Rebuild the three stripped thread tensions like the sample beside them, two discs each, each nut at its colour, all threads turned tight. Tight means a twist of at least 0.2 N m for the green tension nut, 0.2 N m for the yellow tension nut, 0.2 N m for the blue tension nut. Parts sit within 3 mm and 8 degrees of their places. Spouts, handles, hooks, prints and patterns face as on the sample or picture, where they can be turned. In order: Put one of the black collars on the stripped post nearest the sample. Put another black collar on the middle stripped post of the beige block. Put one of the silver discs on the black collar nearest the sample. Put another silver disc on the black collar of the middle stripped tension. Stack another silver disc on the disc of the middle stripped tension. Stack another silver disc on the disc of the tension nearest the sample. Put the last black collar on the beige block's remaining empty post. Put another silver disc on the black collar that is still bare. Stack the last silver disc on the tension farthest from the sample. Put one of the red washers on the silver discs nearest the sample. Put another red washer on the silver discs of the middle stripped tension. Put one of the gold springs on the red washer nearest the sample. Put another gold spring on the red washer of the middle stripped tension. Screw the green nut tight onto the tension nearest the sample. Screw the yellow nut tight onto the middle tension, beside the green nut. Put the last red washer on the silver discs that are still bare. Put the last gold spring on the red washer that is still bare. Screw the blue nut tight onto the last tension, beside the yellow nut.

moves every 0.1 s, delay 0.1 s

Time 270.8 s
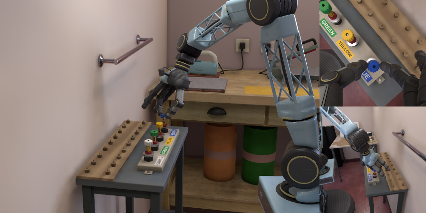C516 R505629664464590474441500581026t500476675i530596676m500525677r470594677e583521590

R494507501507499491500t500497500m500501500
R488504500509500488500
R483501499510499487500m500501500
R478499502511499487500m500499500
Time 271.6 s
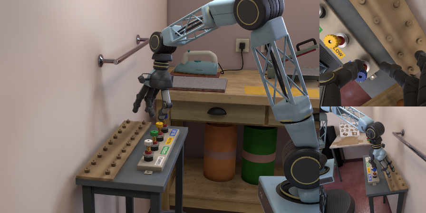C516 R494631666493600494438500579035t500468676i530596676m500525677r470594677e568526587

R509500523504496495500t500506499i500502499r500502499
R520500517502495499500t500501500i500504498m500501500r500504498
R522500506501495500500t500497501
R521500495500495500500t500495501i500502499
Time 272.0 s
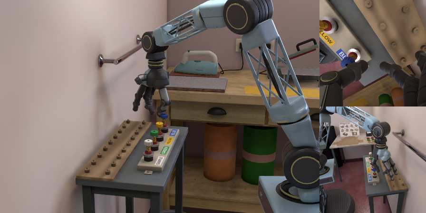C516 R498631675500600500434500575025t500478674i530599675m500526677r470597676e568526588

R517501488500494500500t500494501
R511501480500494500500t500493501
R504499477500494500500t500494501
R494500477500494500500t500495501
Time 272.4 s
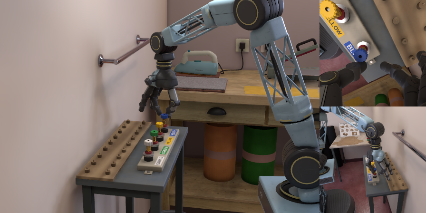C516 R505631670500600500428500570030t500473674i530600674m500526677r470598675e575523585

R486500479500493500500t500497501
R481500486500493500500
R478500494500493500500t500502500
R477500502500493500500t500504499
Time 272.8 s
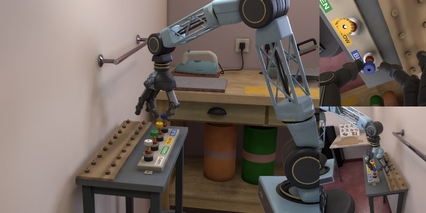C516 R499631663500600500422500562037t500466676i530600674m500526677r470598675e574523584

R479500509500492500500t500507499
R485500517500492501500t500509498
R494500523500492501500t500510498
R505500525500491500500t500508498
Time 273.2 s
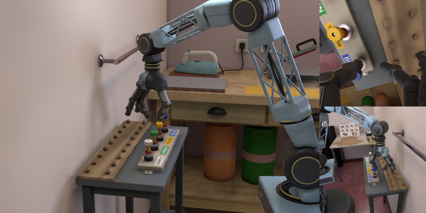C516 R491631665500600500416500554032t500471675i530600674m500526677r470598675e567526587

R514501521500490500500t500503500
R519502511500490500500t500499501
R521501501500491501500t500497501
R520500492500491500500t500495501
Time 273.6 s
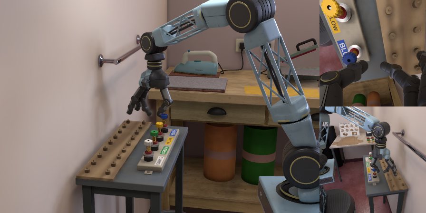C516 R497631672500600500410500543025t500478674i530600674m500526677r470598675e570525589

R517499485500491500500t500494502
R510500479500491500500t500493502
R502500476500491500500t500494501
R493500475500491500500t500496501
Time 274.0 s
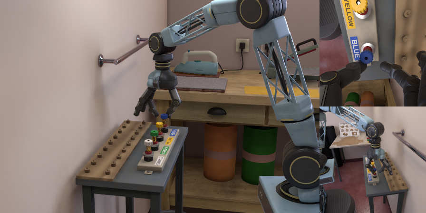C516 R503631667500600500405500531031t500472675i530600674m500526677r470598675e577522586

R486500479500491500500t500499500
R481500486499491500500
R478500493499491500500t500504499
R477500502500491500500t500506498
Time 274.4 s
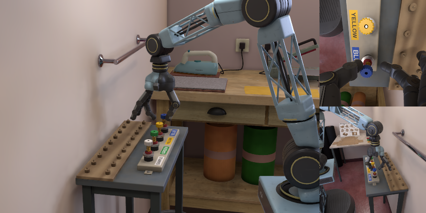C516 R498631659500600500402500519038t500465676i530600674m500526677r470598675e576523585

R479500510500491500500t500509498
R486500519500491501500t500511497
R495501526500491501500t500509498
R507501524500491501500e493503507
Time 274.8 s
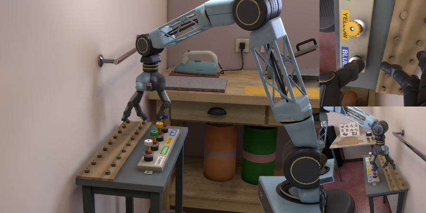C516 R490631663500600500400500508027t500476673i530600674m500526677r470598675e570525588

R514501517500491500500
R519500508500491500500t500496501
R522500500500491500500t500494502
R521500491500492500500t500493502
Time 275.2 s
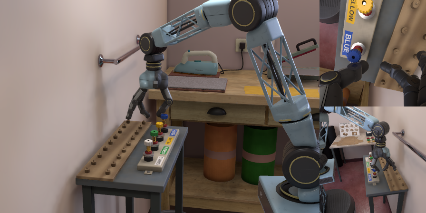C516 R496631669500600500400500495025t500478673i530600674m500526677r470598675e572524589

R518500485500493500500t500493502
R510500478500493500500t500493502
R502500475500493500500
R494500477500494500500
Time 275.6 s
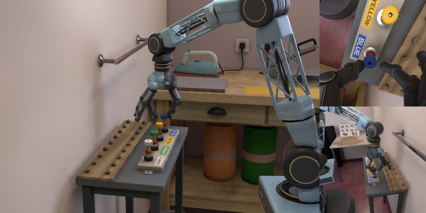C516 R502631663500600500401500484034t500469676i530600674m500526677r470598675e579522586

R487500480500494500500t500503500
R481500487500495500500
R477500495499495500500t500506499
R477500506500495500500t500509498
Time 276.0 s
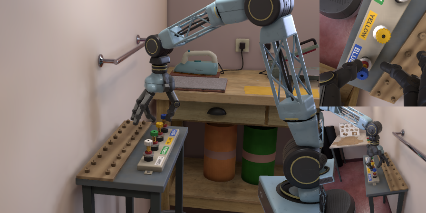C516 R497631656500600500403500477038t500465677i530600674m500526677r470598675e578522585

R480500516500494501500t500510497
R489501525500494501500t500508498
R500501527500495501500
R510501521500496500500t500497501
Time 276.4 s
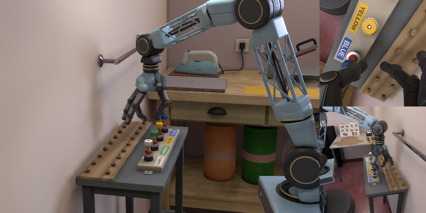C516 R491631661500600500404500471024t500479673i530600674m500526677r470598675e571524588

R517501515500497500500t500495502
R521501506500497500500t500493502
R523501498t500491502
R520500491500499501500t500491502
